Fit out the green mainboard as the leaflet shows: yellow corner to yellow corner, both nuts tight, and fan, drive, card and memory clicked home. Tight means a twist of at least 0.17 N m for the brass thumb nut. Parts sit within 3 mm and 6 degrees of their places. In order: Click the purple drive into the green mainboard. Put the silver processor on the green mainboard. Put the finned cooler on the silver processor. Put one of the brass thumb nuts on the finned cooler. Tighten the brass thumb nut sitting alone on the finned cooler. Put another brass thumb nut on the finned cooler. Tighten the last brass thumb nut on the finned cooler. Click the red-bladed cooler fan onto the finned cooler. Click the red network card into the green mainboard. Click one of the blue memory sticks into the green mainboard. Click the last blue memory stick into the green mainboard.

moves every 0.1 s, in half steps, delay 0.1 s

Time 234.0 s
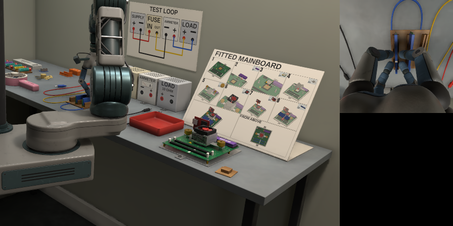C517 R438609642500600500491500600026t500477658i522500658m500522658r477500658e456518577

hold
hold
hold
R498498501500498497500t500505500i495500500m500494500r505500500
R497500500
R497500500t500505500i495500500r505500500
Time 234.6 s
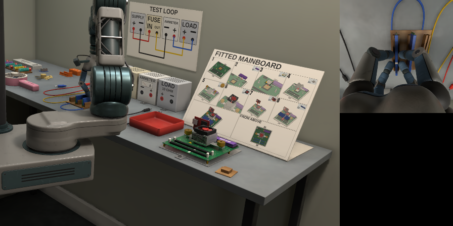C517 R438610642501600500490500599019t500481658i520500658m500519658r480500658e456518577

Rt500505500i495500500m500494500r505500500
Rt500506500i495500500m500494500r505500500
Rt500501500i495500500m500499500r506500500
Rt500503498i495500498m500494497r505500498
Rt500507495i490500494m500488493r510500494
R500498500t500511494i485500491m500483491r515500491
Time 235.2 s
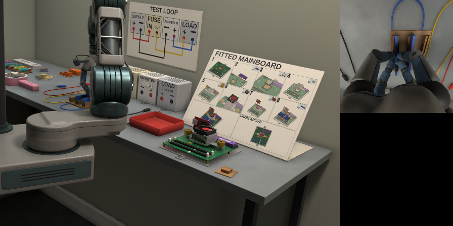C517 R438610642501600500490500599013t500484658i516500658m500516658r484500659e456518577

R500478500i485500491m500484491r515500491
R502454499501500502500i486500492
R505430494510506503500
R514416482519514505500
R538420454533522510500
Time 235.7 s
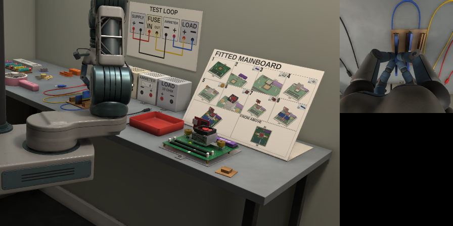C517 R438599641499600505493495600010t500485657i515500657m500514657r485500657e459514568

R564438426543530513500
R582462407540536510500
R586482402530538507500
R586496402516542505500
R589500402505544506500
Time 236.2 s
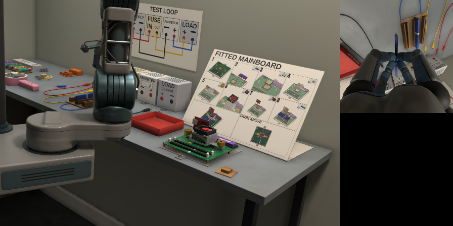C517 R457587621498593537523464590010t500485657i515500657m500514657r485500657e471511525

R588500405494546505500
R587500406484548505500
R587500406482550506500
R588500405486552505500
R587500403491552504500
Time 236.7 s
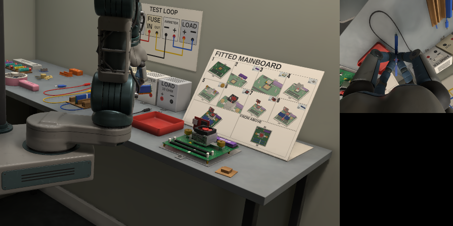C517 R480587596508595529562472574010t500485657i515500657m500514657r485500657e468513504

R587500403494550502500
R588498405494548502500
R588498405494548505500
R589500406489546509500
R589500406487542510500
